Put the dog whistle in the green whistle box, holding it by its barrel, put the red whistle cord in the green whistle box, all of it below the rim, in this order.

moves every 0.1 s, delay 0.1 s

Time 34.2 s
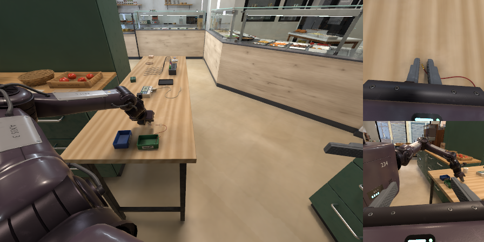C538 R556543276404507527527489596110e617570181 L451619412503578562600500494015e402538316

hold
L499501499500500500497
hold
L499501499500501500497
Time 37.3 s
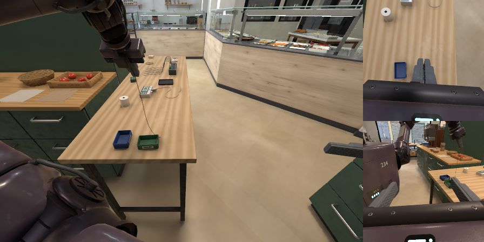C538 R556543277404507527527489596110e617570181 L459535375503583556600500495002e407498284

L503462487
L503465488
L502479492
L500493496
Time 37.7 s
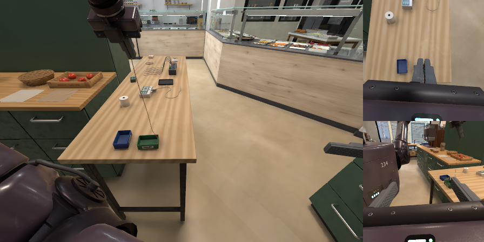C538 R556543277404507527527489596110e616570181 L461521370503583556600500495002e413492280

hold
hold
L499500500
hold
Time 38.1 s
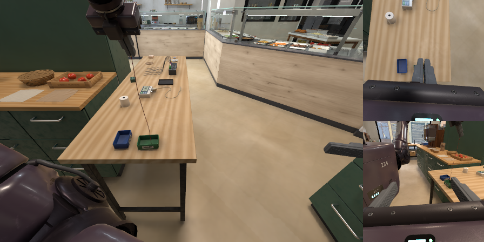C538 R556543277404507527527489596110e617570181 L460521370503583556600500495002e413492279

hold
hold
hold
hold
